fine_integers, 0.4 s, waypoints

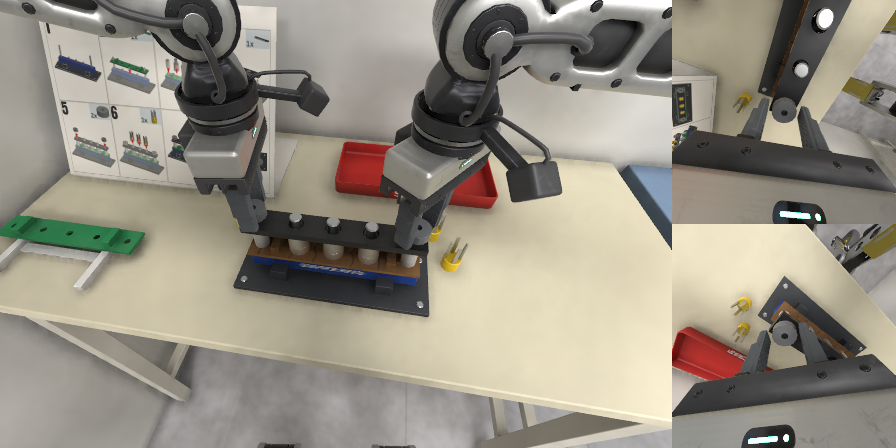R 352 -93 977, 0 0 -100, -67 74 0, 41. L 381 109 977, 0 0 -100, -100 0 0, 41. Base. Head 1 49. Camera 118 1 1250, 65 1 -76, 1 -100 0
35228,-9311,97710,11303,-29300,-68,4088,38079,10909,97688,22184,-22206,-1,4136,0,0,0,140,8573

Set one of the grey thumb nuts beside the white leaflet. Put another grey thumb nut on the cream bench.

35177,-9266,97689,4696,-31056,-75,4088,38057,10908,97661,16848,-26484,-18,4136,-2,0,6,136,8567
